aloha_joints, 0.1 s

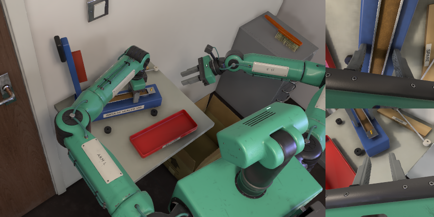R joints 85 69 -94 114 -72 31 -29, 595 -228 136, 41 70 -58, 86 -51 0, 35. L joints 88 8 -93 72 89 -87 -38, 656 -31 73, 0 1 -100, 98 -19 0, 50. Torso joints 564. Base. Camera -94 466 1216, 45 -40 -80, -53 -84 12
[1.533, 0.148, -1.621, 1.250, 1.547, -1.513, -0.656, 0.46, 1.482, 1.209, -1.643, 1.983, -1.249, 0.537, -0.514, 0.31, 0.564, 0.000, 0.000, 0.000]

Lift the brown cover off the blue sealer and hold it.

[1.536, 0.150, -1.622, 1.257, 1.542, -1.511, -0.651, 0.19, 1.482, 1.209, -1.643, 1.984, -1.249, 0.537, -0.514, 0.31, 0.564, 0.000, 0.000, 0.000]
